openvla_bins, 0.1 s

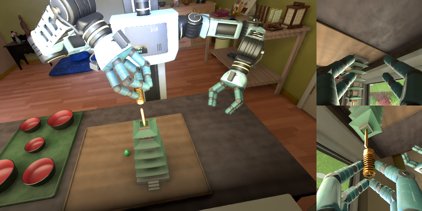R -38 -42 399, 62 74 26, 42 -59 69, 14, tips 19 -15 130, 19 15 131, -19 6 127, -19 -6 127. L 230 4 610, -39 90 18, 68 41 -61, 52, tips 18 34 131, 19 -34 131, -19 -34 131, -19 34 131. Base. Camera 567, -8 -78 -62

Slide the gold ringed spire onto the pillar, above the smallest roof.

128 128 128 128 128 128 0 128 128 128 128 128 128 128 128 128 128 128 128 128 128 128 128 128 128 117 128 128 128 128 128 128 128 128 128 128 128 128 128 128 128
